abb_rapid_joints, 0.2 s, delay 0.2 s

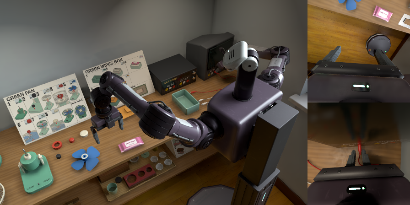R joints 85 72 -102 73 -44 0 94, 600 -534 74, 50 -4 -87, -3 -100 3, 19. L joints 7 138 -6 104 -79 47 103, 362 468 354, 0 0 -100, 0 -100 0, 110. Torso joints 692. Base. Camera -415 776 1254, 60 -43 -67, -62 -78 -5
T_ROB_R: MoveAbsJ [85.4,71.9,-102.0,72.5,-44.0,0.2,93.5], vmax, fine, tool0;
T_ROB_R: g_MoveTo 18.8;
T_ROB_L: MoveAbsJ [7.5,138.3,-6.2,104.1,-79.4,47.2,102.7], vmax, fine, tool0;
T_ROB_L: g_MoveTo 110.0;
Set_torso [691.8];
Set_base [0.0,0.0,0.0];

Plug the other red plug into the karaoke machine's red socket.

T_ROB_R: MoveAbsJ [89.1,74.6,-103.2,83.9,-47.0,2.9,79.5], vmax, fine, tool0;
T_ROB_R: g_MoveTo 25.8;
T_ROB_L: MoveAbsJ [7.4,138.0,-6.2,104.3,-79.2,46.9,102.9], vmax, fine, tool0;
Set_torso [693.8];
Set_base [0.2,-0.1,0.0];
